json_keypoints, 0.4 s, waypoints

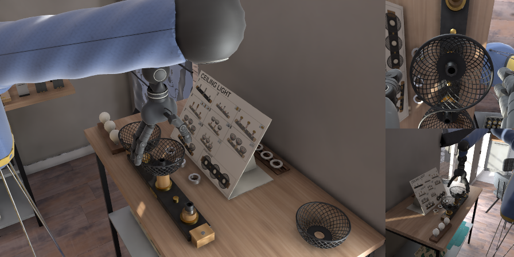R 566 -226 186, 1 1 -100, -100 -1 -1, 152, tips 0 -92 177, 15 91 178, -15 90 178. Base. Camera 179 -1085 877, 42 72 -55, 86 -51 -2
{"arm": {"points": [565.6, -227.1, 306.2, 652.6, -225.9, 186.8, 480.3, -226.9, 185.7], "thumb": [0.0, -91.8, 176.7], "index": [15.2, 90.7, 178.1], "middle": [-15.2, 90.4, 178.1]}, "base": [0.0, 0.0, 0.000]}

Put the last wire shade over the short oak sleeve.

{"arm": {"points": [611.9, -292.1, 330.7, 698.6, -290.8, 211.2, 526.3, -291.8, 210.3], "thumb": [0.0, -91.7, 176.7], "index": [15.2, 90.6, 178.1], "middle": [-15.2, 89.7, 178.4]}, "base": [0.0, 0.1, 0.000]}
